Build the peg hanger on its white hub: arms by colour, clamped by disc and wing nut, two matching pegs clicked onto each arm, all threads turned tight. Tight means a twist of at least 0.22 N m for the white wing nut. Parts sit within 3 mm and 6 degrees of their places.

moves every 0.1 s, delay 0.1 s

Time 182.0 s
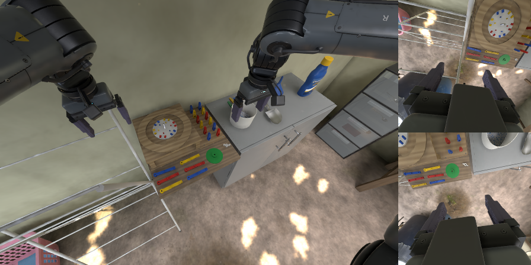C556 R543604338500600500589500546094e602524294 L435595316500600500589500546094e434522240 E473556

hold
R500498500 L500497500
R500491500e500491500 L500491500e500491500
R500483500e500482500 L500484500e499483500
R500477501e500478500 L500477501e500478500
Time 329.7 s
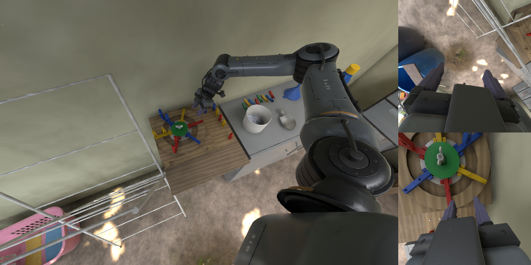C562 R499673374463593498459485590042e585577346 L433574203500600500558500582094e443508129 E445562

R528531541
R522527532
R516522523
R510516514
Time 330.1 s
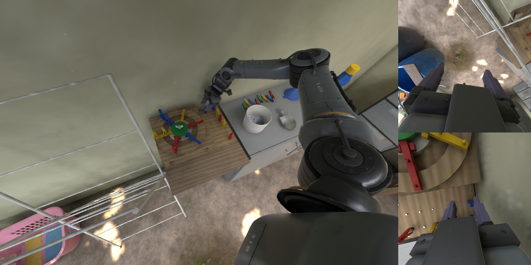C562 R510686391463593501463484591042e584582346 L433574203500600500558500582094e443508129 E445562

R504510506
R501505502
R500502500
hold
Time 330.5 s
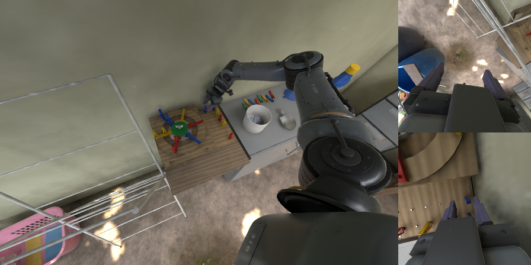C562 R512690394463593501463484591042e581584346 L433574203500600500558500582094e443508129 E445562

hold
R499509501e494502501
R498517502e488506502
R498520503
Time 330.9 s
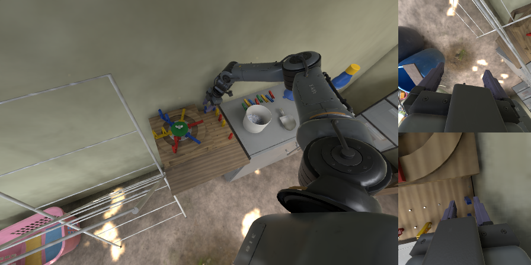C562 R512692394463593501463484591042e580584346 L433574203500600500558500582094e443508129 E445562

R499519503
R500514502
R500508501500501500460
R500503501500501500460
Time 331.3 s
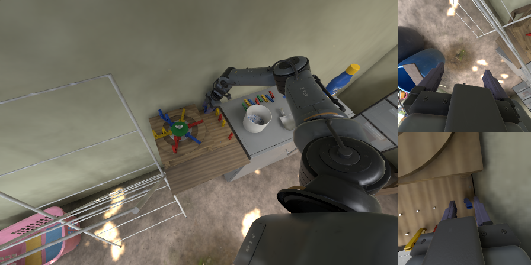C562 R511699395463593501463484591042e575588346 L433574203500600500558500582094e443508129 E445562

R500501500500500500460
hold
R500500500500500500466
hold
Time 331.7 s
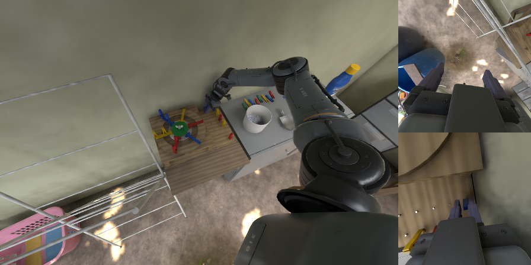C562 R511700395462593501463484592014e575589346 L433574203500600500558500582094e443508129 E445562

hold
hold
R500500499
R501495498
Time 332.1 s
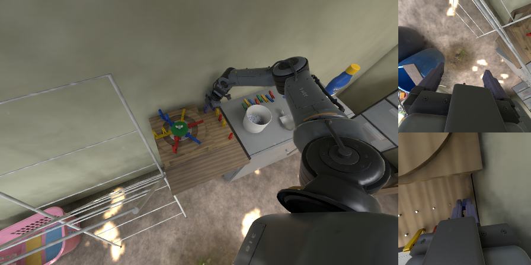C562 R511700395462593501463484592011e575589346 L433574203500600500558500582094e443508129 E445562

R501487498
R501477498499502500500
R499468498499506500500
R497459493498512499500
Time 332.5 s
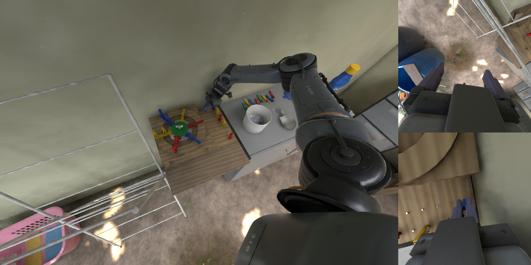C562 R511692394463593502466484593011e579586346 L433574203500600500558500582094e443508129 E445562

R494454484497518499500
R490458472496523499500
R486467462495526500500
R484475456495528501500
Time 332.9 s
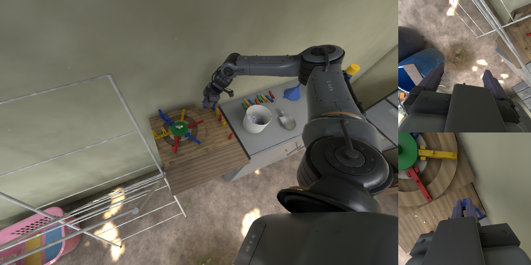C562 R508674385465593509494489599011e589578344 L433574203500600500558500582094e443508129 E445562

R483482453495528501500
R482487451495528501500
R481491450495527501500e488500505
R482495451496523501500e483501507
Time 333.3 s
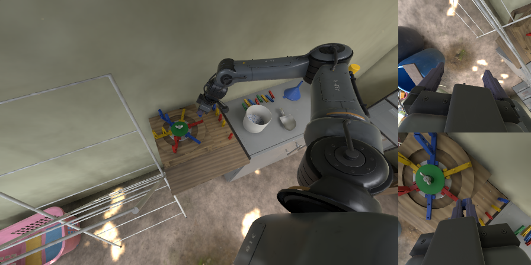C562 R501666364469594517536495593011e592576343 L433574203500600500558500582094e443508129 E445562

R484497454497519501500
R487501461497513501500
R489504471498508501500
R493505483
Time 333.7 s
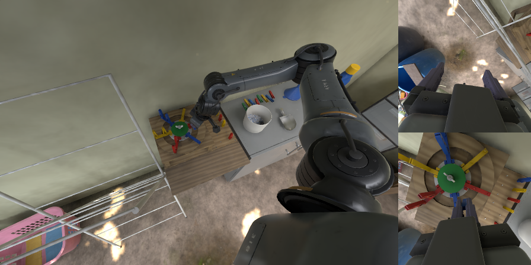C562 R494666346472594520558500582011e584578346 L433574203500600500558500582094e443508129 E445562

R497506492500501500500
hold
hold
hold
